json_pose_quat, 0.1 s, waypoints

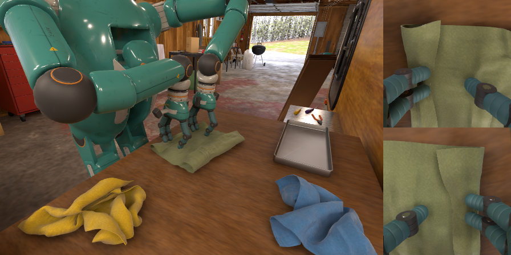R 300 -33 819, -9 0 -100, -98 17 9, 41, tips 0 -30 145, 12 28 146, -12 28 147. L 327 98 818, -7 -1 -100, 98 -17 -6, 38, tips 0 28 145, 12 -27 146, -12 -27 147. Base. Camera 655 -511 1138, -47 78 -41, 85 53 3
{"right": {"position": [0.300, -0.033, 0.819], "rotation": [0.033, 0.642, -0.765, -0.030], "gripper": 0.041, "thumb": [0.000, -0.030, 0.145], "index": [0.012, 0.028, 0.146], "middle": [-0.012, 0.028, 0.147]}, "left": {"position": [0.327, 0.098, 0.818], "rotation": [0.018, -0.766, -0.642, 0.027], "gripper": 0.038, "thumb": [0.000, 0.028, 0.145], "index": [0.012, -0.027, 0.146], "middle": [-0.012, -0.027, 0.147]}, "base": [0.000, 0.000, 0.000]}

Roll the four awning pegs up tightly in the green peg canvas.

{"right": {"position": [0.298, -0.033, 0.818], "rotation": [0.030, 0.643, -0.765, -0.027], "gripper": 0.056, "thumb": [0.000, -0.040, 0.146], "index": [0.012, 0.033, 0.146], "middle": [-0.012, 0.033, 0.147]}, "left": {"position": [0.324, 0.099, 0.816], "rotation": [0.016, -0.766, -0.643, 0.024], "gripper": 0.055, "thumb": [0.000, 0.041, 0.145], "index": [0.012, -0.033, 0.146], "middle": [-0.012, -0.032, 0.146]}}
